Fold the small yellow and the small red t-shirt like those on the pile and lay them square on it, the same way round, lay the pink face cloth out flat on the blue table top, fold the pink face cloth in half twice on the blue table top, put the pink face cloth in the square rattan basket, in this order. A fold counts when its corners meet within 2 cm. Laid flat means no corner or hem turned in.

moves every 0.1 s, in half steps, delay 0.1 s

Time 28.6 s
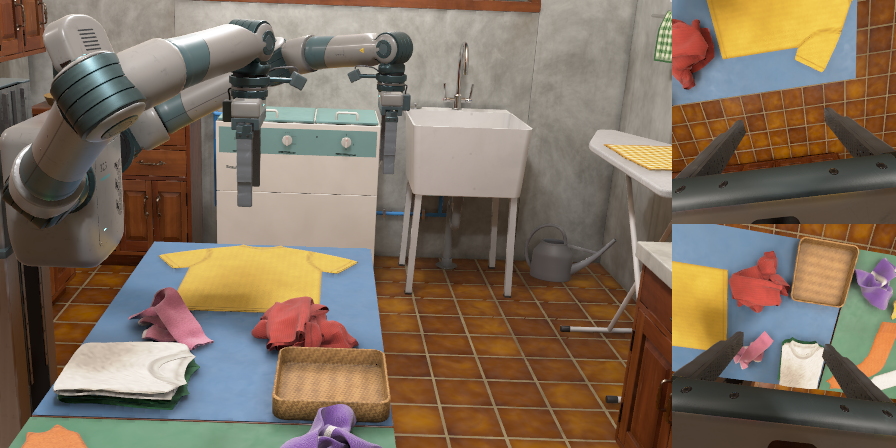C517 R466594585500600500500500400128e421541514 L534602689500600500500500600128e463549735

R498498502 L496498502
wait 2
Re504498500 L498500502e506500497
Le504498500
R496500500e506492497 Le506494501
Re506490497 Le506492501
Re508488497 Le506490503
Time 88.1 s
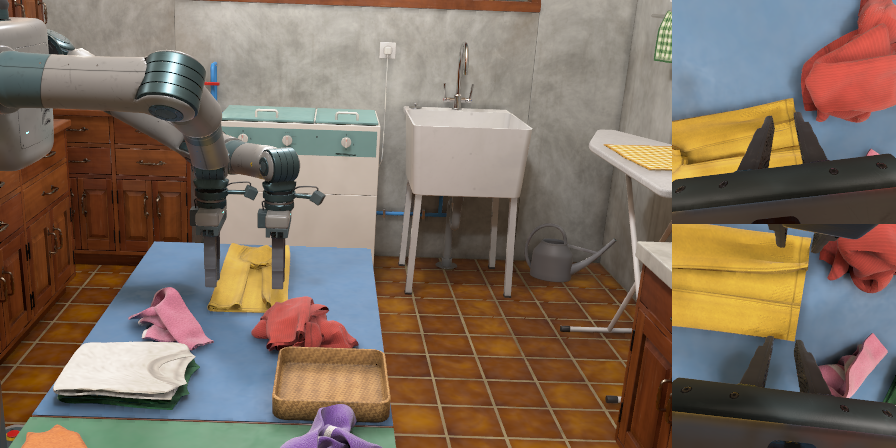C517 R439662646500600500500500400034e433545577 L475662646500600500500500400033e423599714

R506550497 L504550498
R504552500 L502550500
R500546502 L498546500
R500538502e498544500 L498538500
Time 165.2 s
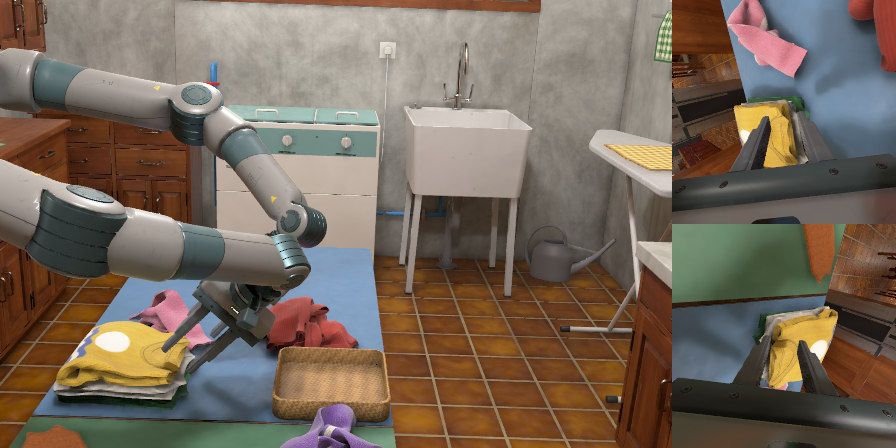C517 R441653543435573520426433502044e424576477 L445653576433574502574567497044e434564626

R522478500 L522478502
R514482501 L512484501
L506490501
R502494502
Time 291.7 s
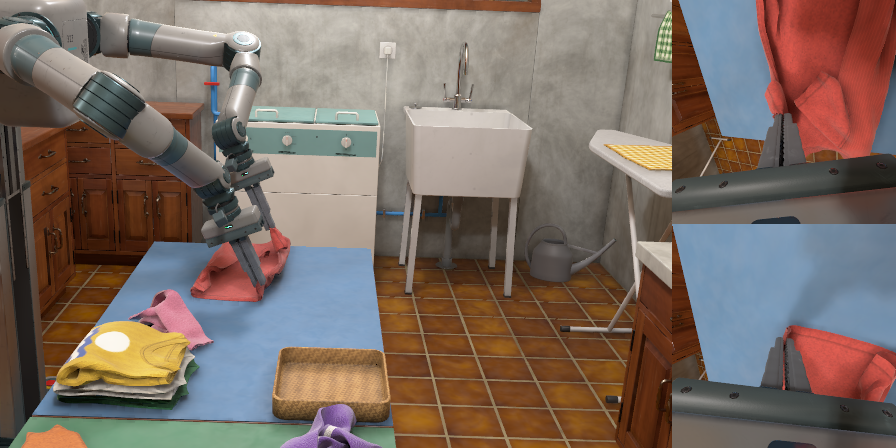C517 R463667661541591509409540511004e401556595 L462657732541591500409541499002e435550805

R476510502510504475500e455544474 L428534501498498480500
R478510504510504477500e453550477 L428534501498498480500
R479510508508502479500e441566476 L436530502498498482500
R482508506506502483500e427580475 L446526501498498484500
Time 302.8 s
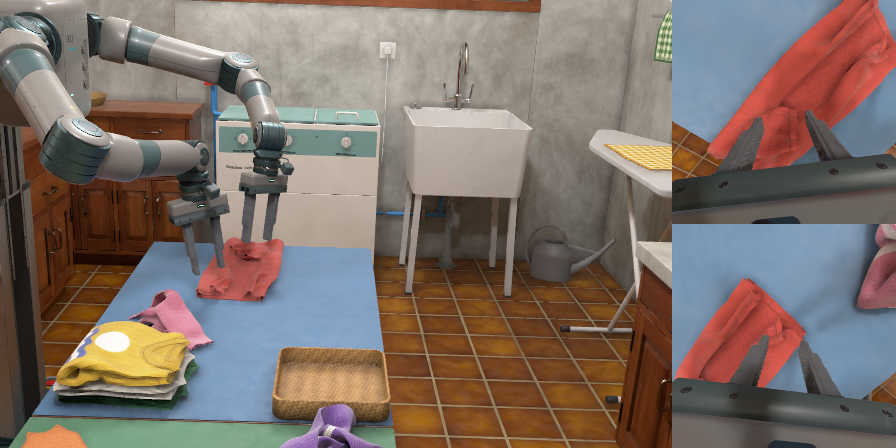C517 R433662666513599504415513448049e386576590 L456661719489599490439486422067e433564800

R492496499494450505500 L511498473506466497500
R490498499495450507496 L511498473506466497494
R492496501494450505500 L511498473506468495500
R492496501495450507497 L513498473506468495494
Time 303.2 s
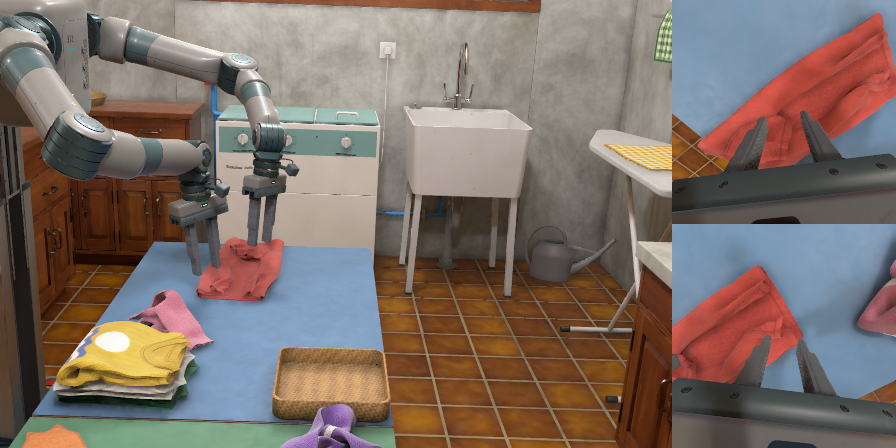C517 R432662666510599504432510427042e387574590 L458661715492599492454489412054e433564794

R490498501494450505500 L513498473506468495500
R490498499494450505497 L513498473508466495494
R492498499494450505500 L511500473508468495500
R492498499495450507497 L511498473506468495493
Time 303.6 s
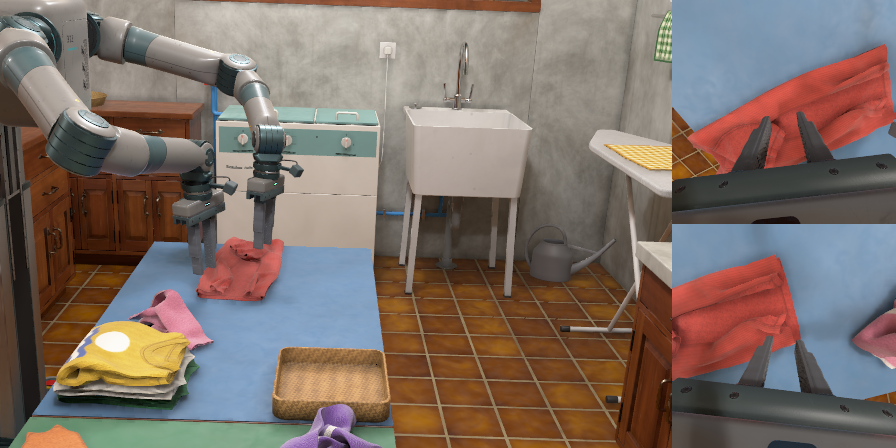C517 R431661666506600504455506411036e389572591 L460661710495600495470493405042e433564788

R492496499495450507500e519484508 L511498473506468495500
R492496499494450505500 L512498475506468495496
R492496499494456505500 L510498477506470495500
R492498499496462504500 L506498481504476496500
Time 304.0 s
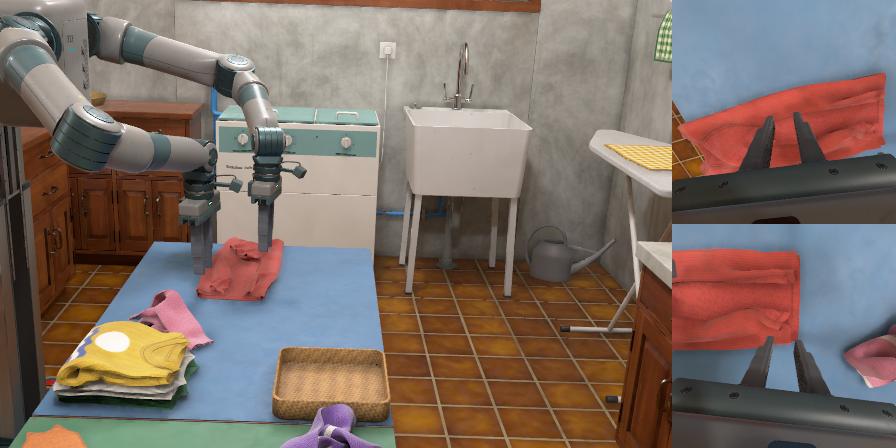C517 R430661665502600502481502402033e391570591 L462661705498600498487497401031e433564781

R494496501496472502500 L505498485504482498500
R496498500498480502497 L501498492502488498500
L502498496
R498498502
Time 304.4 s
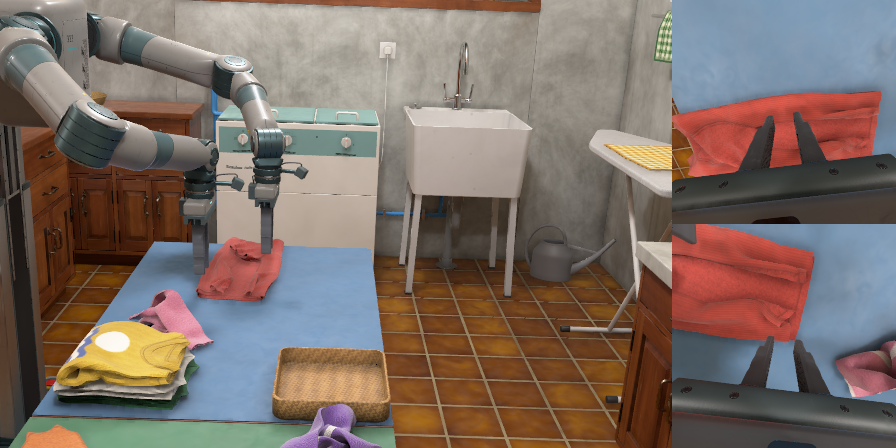C517 R430661665500600500498500400030e393569592 L464661703500600500499500400031e432564777

L498498500
hold
hold
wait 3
R498498504 B500499500
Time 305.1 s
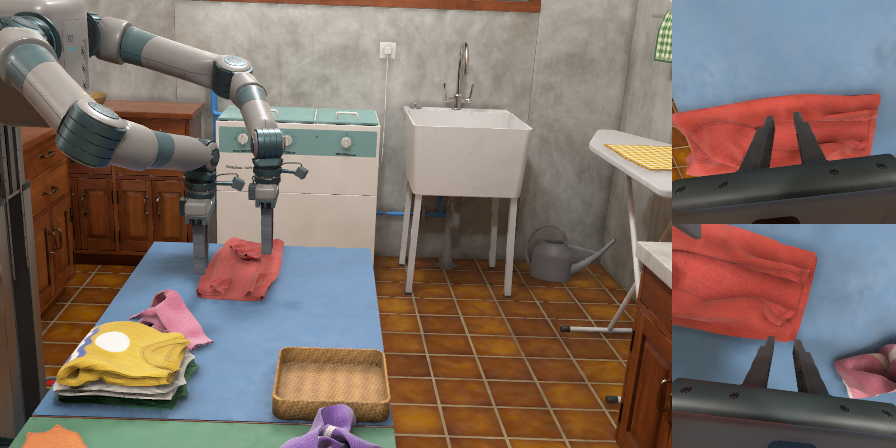C517 R430661665500600500500500400030e393569592 L464661702500600500500500400031e432564776

R499498508 B500497500
R497498512 B500495500
R497498514 B500494500
R498498518 B500493500
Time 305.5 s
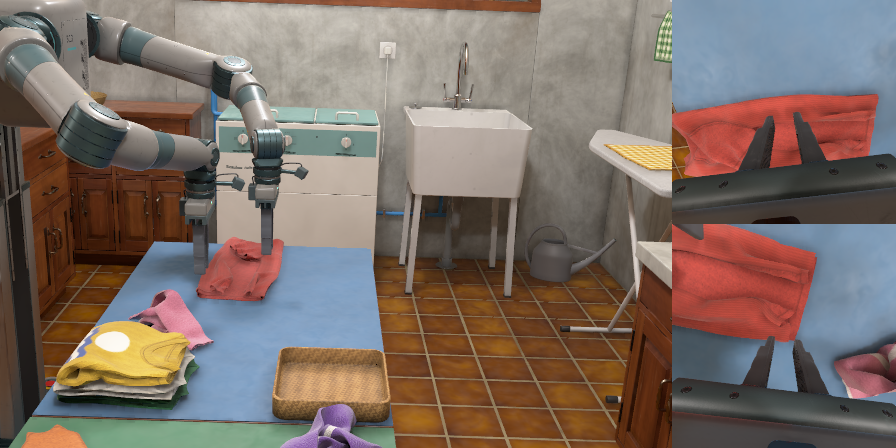C517 R430661664500600500500500400030e393569592 L464661701500600500500500400031e432564775

R498498524 B500491500
R499498528 B500490500
R497498530 B500489500
R497498532 B500488500
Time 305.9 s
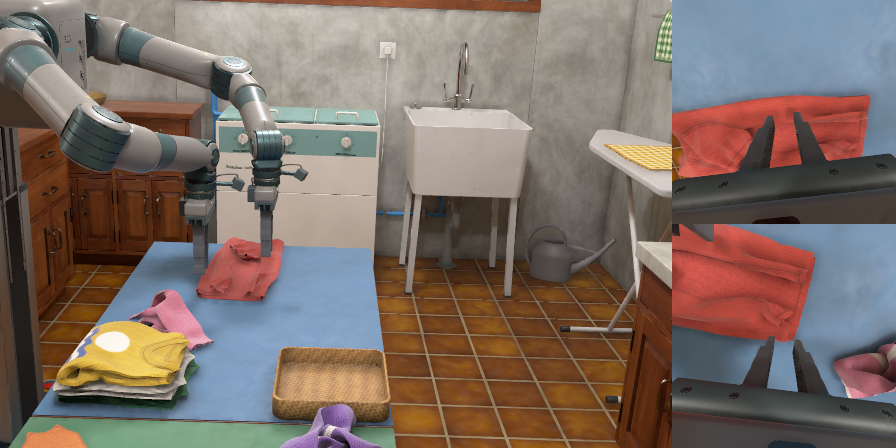C517 R430661664500600500500500400030e395570590 L464661697500600500500500400031e432564771

R498498536 B500487500
R498498538 B500486500
R498498542 B500485500
R498498542 B500485500
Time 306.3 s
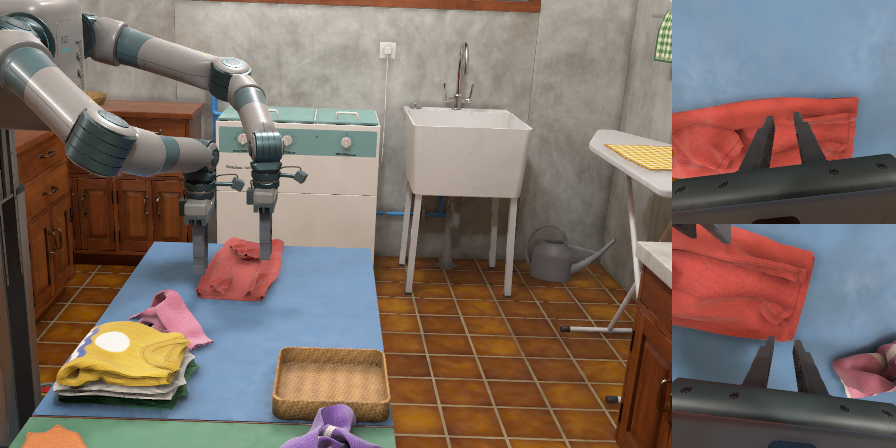C517 R430661663500600500500500400030e399572588 L464661691500600500500500400031e432564766

R498498544 B500484500
R498498544 B500484500
R497498547 B500483500
R497498547 B500483500
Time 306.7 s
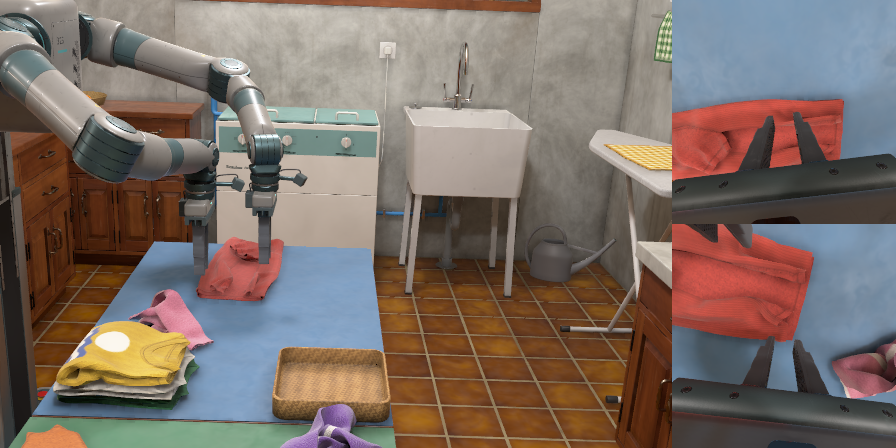C517 R430661663500600500500500400030e402574586 L464661684500600500500500400031e432564759

R497498549 B500483500
R499498546 B500484500
R499498546 B500484500
R499498546 B500484500
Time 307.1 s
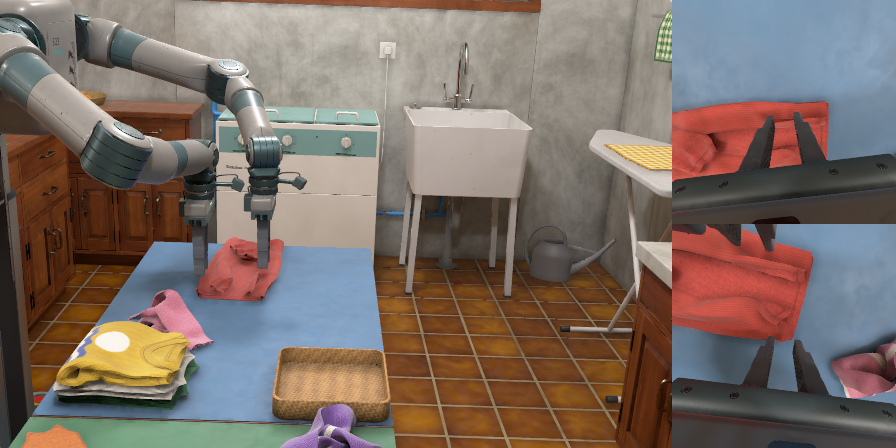C517 R430661663500600500500500400030e406576584 L464661678500600500500500400031e432564752

R496498545 B500485500
R496498543 B500486500
R498498540 B500486500
R498496538 B500487500
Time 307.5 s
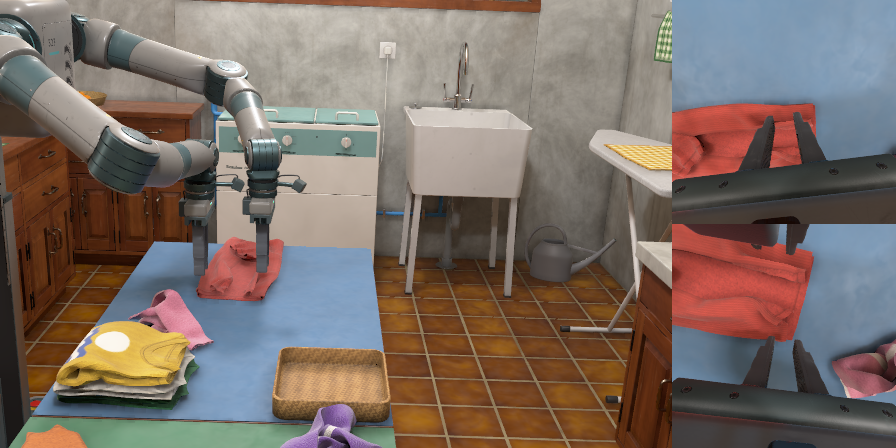C517 R430661663500600500500500400030e410578583 L464661670500600500500500400031e432564745

R497498534 B500488500
R497498532 B500490500
R499498530 B500491500
R499498526 B500492499
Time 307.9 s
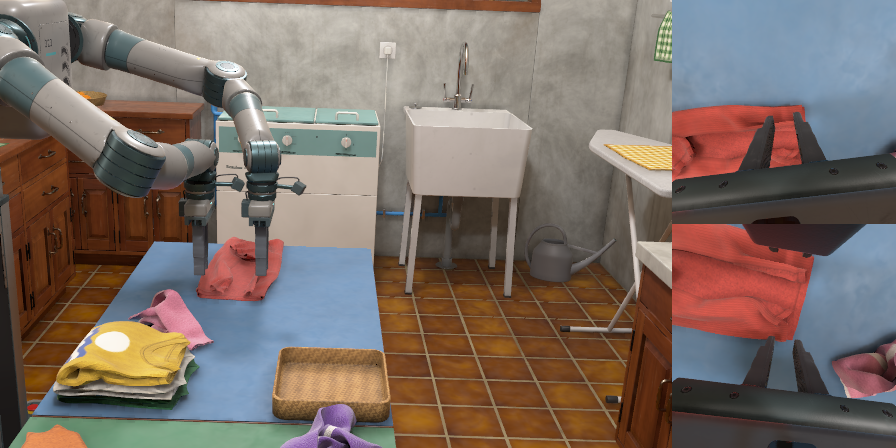C517 R430661663500600500500500400030e412579582 L464661665500600500500500400031e432564740

R498498522 B500493500
R498498516 B500495500
R497498514 B500496500
hold
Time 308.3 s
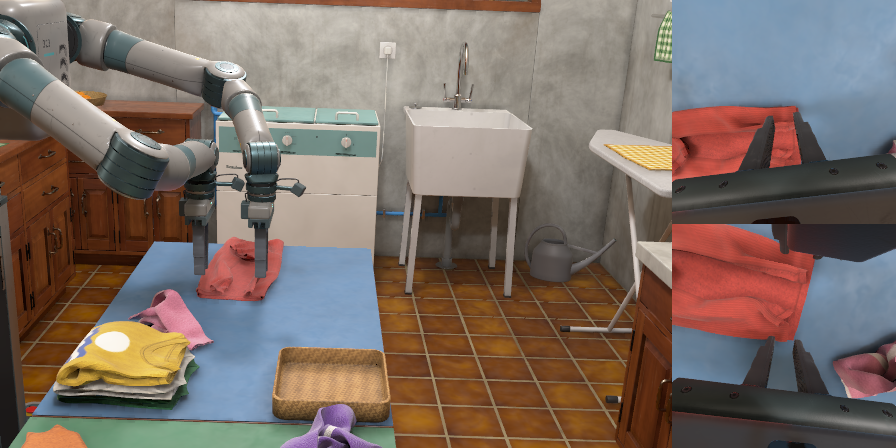C517 R430661664500600500500500400030e414580582 L464661663500600500500500400031e432564737

hold
R498498504
hold
hold
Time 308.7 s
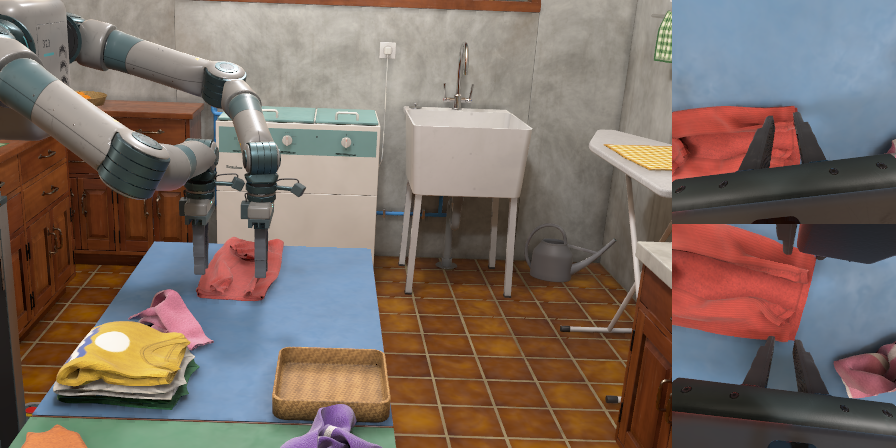C517 R430661664500600500500500400030e414580582 L464661662500600500500500400031e432564736

hold
R498506500 L498506502
R498516502502500500500 L496516502
R500536502506500499500 L496534500
R500552502508500499500 L494550499
R502562500508500499500 L496560496
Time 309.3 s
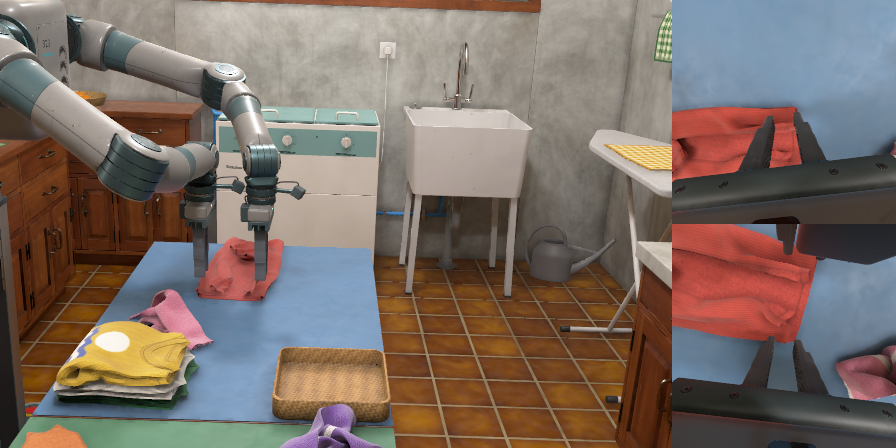C517 R430664664500600501500501400030e414582582 L464664662500600500500500400031e432566736

R500560500508500499500 L496558496
R500548502508500499500 L496548500
R500534502 L496532500
L496518500500500500497
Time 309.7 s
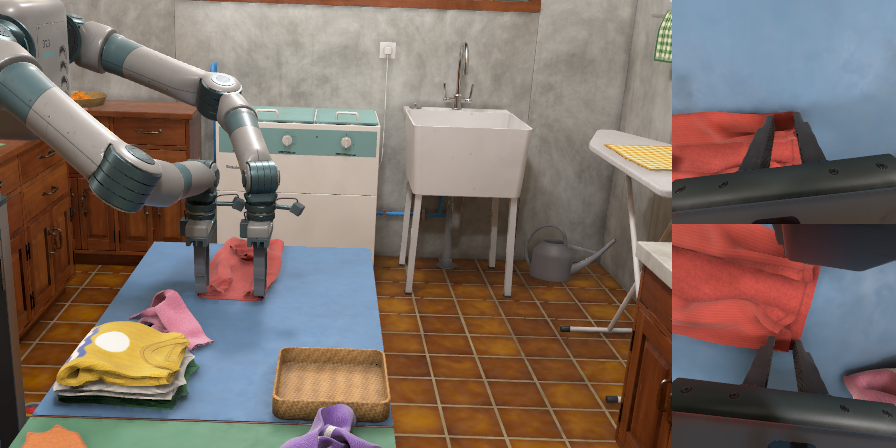C517 R430672664499600505500505400030e410586581 L463672662500600500500500400031e429572733

R498508502 L498508500500500500496
hold
L498504502500500500503
hold
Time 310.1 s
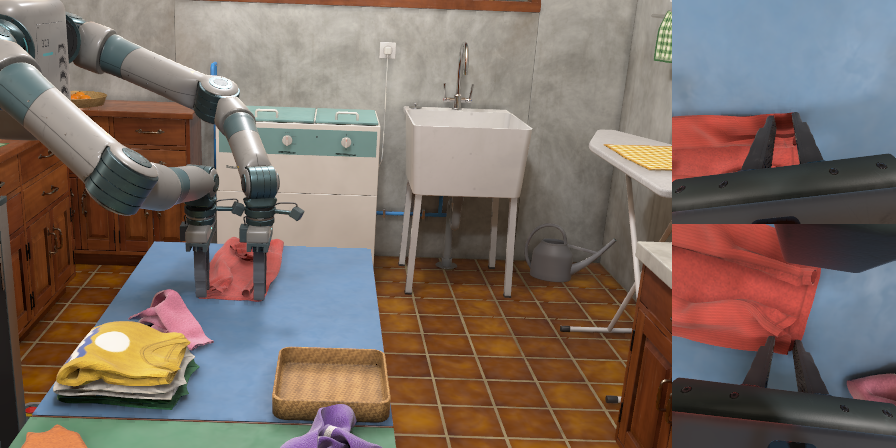C517 R430675664500600507500507400030e409587580 L463675661500600500500500400027e428573731

hold
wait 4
R498504504 L497504506
R499504508500500500495 L497504508500498500495
R499504510 L497504510
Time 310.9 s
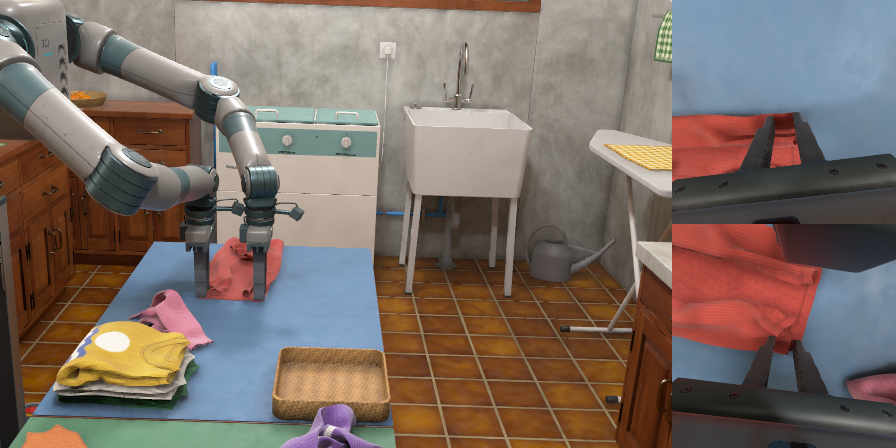C517 R430675664500600507500507400028e409587580 L463675661500600500500500400029e429573731

R497504512500500500494 L497504512500500500494
R497504512 L497504512500500500500
R497504512500500500495 L497504514500500500495
R497504512 L498504516
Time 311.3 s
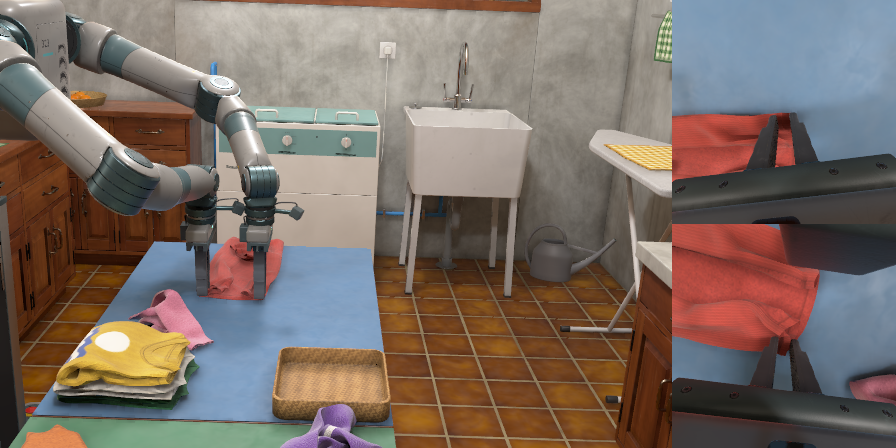C517 R430675666500600507500507400015e410588581 L463675662500600500500500400015e429573733

R497504512500500500497 L498504516500500500497
R497504510 L497504514
R497504508500500500494 L497504510500500500494
R497504506500500500494 L499504508502500500494
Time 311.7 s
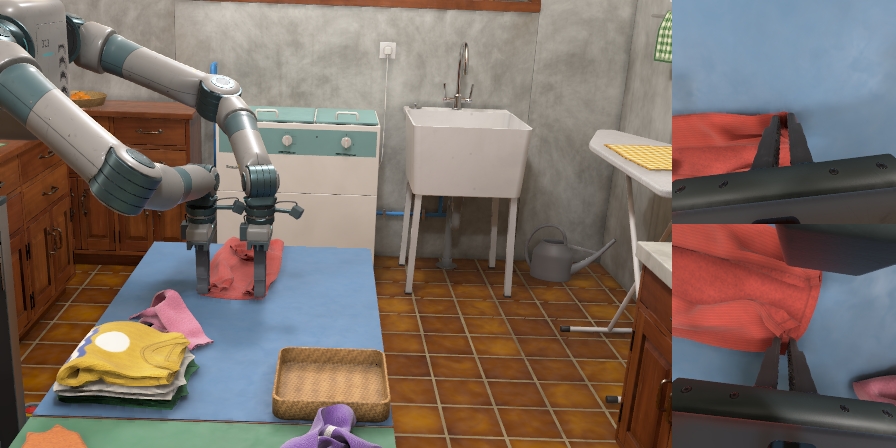C517 R430675667500600507500507400005e411588583 L463675664500600500500500400004e429573735

hold
hold
hold
hold
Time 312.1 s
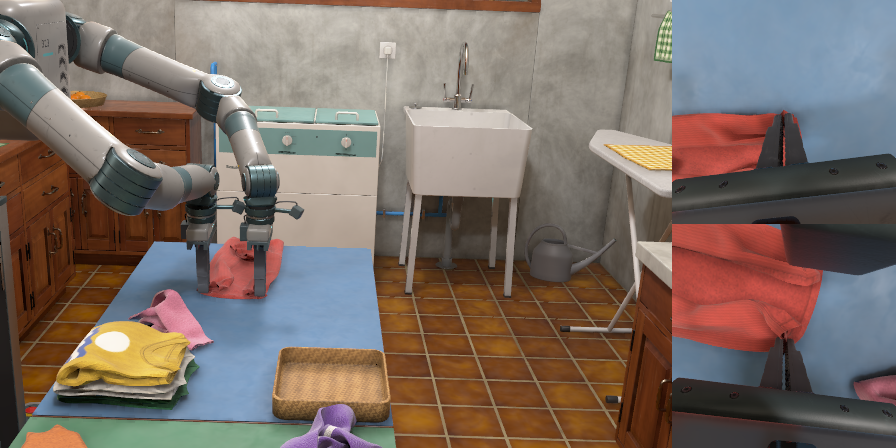C517 R430675667501600506500506400005e411588583 L463675664500600500500500400004e429573735

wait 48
R496496504498500500500 L499496508498500500500
R497486506494500501500 L499484510
R499466512488500501500 L500464516494500501500
R500444518480500500500 L500442522490500499500
R501424528478500500500 L499424532486500499500
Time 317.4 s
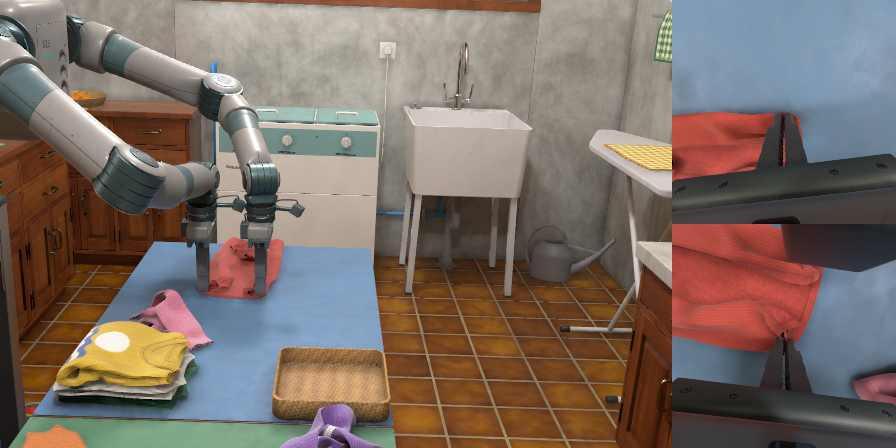C517 R430673668500600504500504400005e412587585 L463673665500600499500499400004e430571737

R500414540476500500500 L499416546484500500500
R501412550478500500500 L502412556484500502500
R502414558480500500500 L502414560484500502500
R501422554484500500500 L502422556486500501500
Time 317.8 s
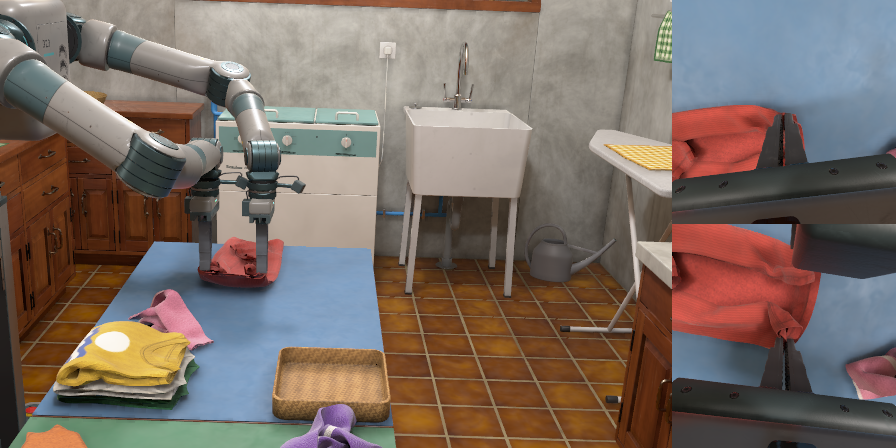C517 R431661673500600492500492400005e420582595 L464661671501600491500491400004e433564751

R501434546486500499500 L501436548488500501500
R499452534 L500452536490500501500
R498468522492500501500 L498468524
R499482512 L497480512
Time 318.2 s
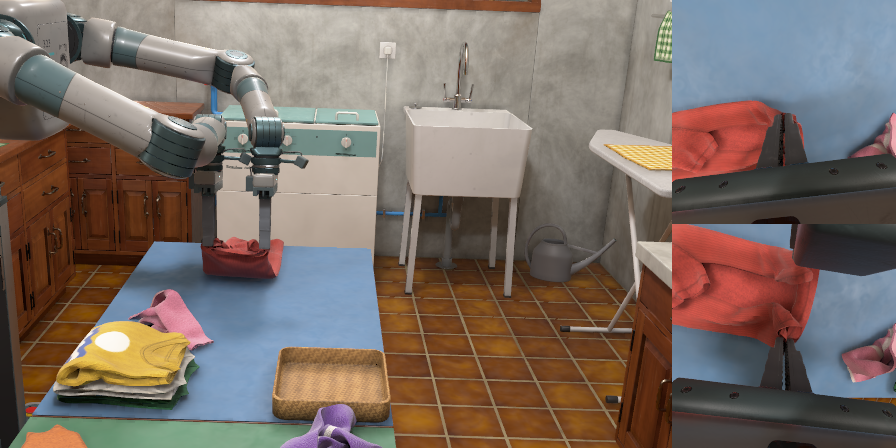C517 R431650681500599484500484401005e427576607 L464650679500599484500484401004e434558765

R499490506
hold
L498498502
hold
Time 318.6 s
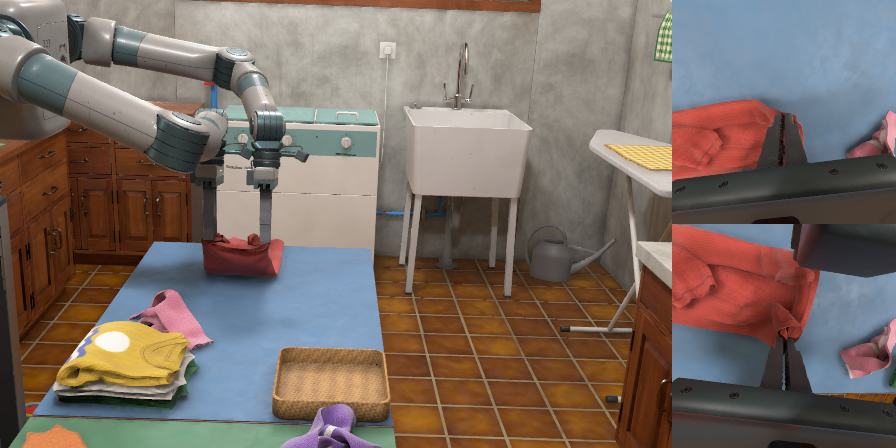C517 R431648683500598482500482402005e428575610 L464648680500598483500483402004e434557768

hold
hold
hold
R498500498
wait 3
